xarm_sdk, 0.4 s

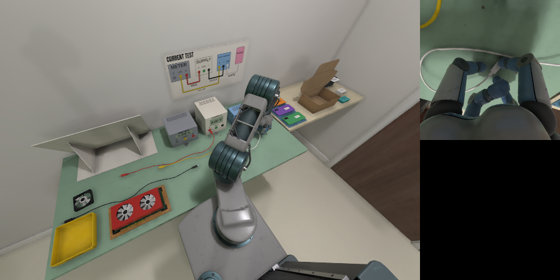R 419 -442 24, -8 4 -100, -41 -91 0, 26, tips 0 -24 158, 36 0 157, 0 22 157, 24 0 99. Base. Head -28 51. Camera 7 128 736, 55 -29 -78, -46 -89 0
arm.set_servo_cartesian([418.8, -441.7, 24.0, 180.0, 5.1, -24.2])
arm.set_gripper_position(139)
arm.move_thumb(0.0, -23.6, 157.8)
arm.move_index(36.0, 0.0, 157.0)
arm.move_middle(0.0, 21.6, 156.7)
arm.move_ring(23.6, 0.0, 98.7)
base.move(0.0, 0.0, 0.0)
head.move(-27.6, 51.4)

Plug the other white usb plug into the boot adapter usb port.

arm.set_servo_cartesian([418.8, -441.5, 23.1, 180.0, 5.1, -24.2])
arm.set_gripper_position(137)
arm.move_thumb(0.0, -23.5, 157.8)
arm.move_index(36.3, 0.0, 157.4)
arm.move_middle(0.0, 21.8, 156.7)
arm.move_ring(23.5, 0.0, 98.6)
head.move(-27.5, 51.4)
